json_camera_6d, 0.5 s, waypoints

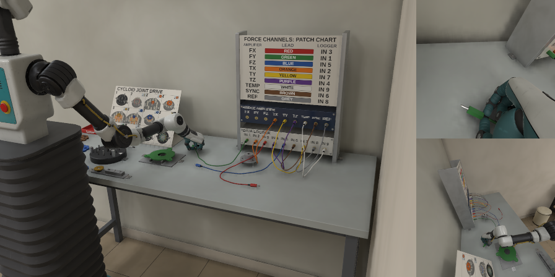R -64 59 1875, -3 81 59, 96 -13 23, 0, tips 18 35 106, 19 53 107, 6 43 66, -10 41 59, -22 41 53. Base. Camera 736, -5 -93 -36
{"arm": {"position": [-0.064, 0.059, 1.875], "rotation": [-0.266, -0.570, 0.777, 0.963, -0.134, 0.232], "gripper": 0.000, "thumb": [0.018, 0.035, 0.106], "index": [0.019, 0.053, 0.107], "middle": [0.006, 0.043, 0.066], "ring": [-0.010, 0.041, 0.059], "little": [-0.022, 0.041, 0.053]}, "base": [0.000, 0.000, 0.000]}

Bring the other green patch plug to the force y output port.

{"arm": {"position": [-0.040, -0.029, 1.823], "rotation": [-0.115, -0.614, 0.781, 0.993, -0.086, 0.079], "gripper": 0.000, "thumb": [0.018, 0.039, 0.104], "index": [0.019, 0.051, 0.106], "middle": [0.006, 0.044, 0.065], "ring": [-0.010, 0.041, 0.059], "little": [-0.021, 0.041, 0.053]}, "base": [0.000, 0.000, 0.000]}
